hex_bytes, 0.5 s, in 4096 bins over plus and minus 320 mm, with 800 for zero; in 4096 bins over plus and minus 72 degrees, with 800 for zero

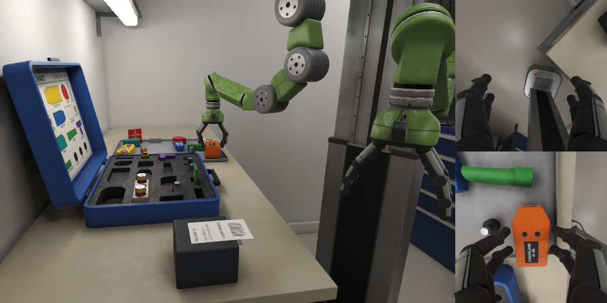R -57 312 1289, 0 100 0, 99 0 11, 67, tips 19 -41 147, 18 42 147, -18 41 147, -18 -41 146. L 284 199 486, 0 100 0, -80 0 59, 126, tips 18 74 147, 18 -74 147, -18 -74 147, -18 74 147. Base. Camera 1225, 1 26 97, 100 -3 0

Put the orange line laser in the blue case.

7FF80181980080080083A80081F7FE8007E08008007E57FE800821800800800800800800800000800800800800800800800800800800800800800800800
